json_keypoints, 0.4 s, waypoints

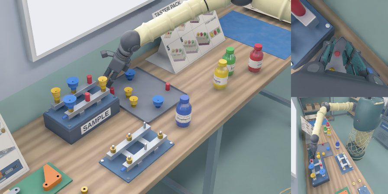R 1038 12 883, 46 8 -89, 17 -99 0, 31. Camera 267 1372 1996, 32 -72 -61, -92 -40 0
{"arm": {"points": [983.2, 3.2, 989.3, 1034.0, 37.4, 883.0, 1042.6, -12.6, 883.2]}}

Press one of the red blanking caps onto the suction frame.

{"arm": {"points": [981.0, 1.0, 980.2, 1031.8, 35.2, 874.0, 1040.5, -14.8, 874.1]}}
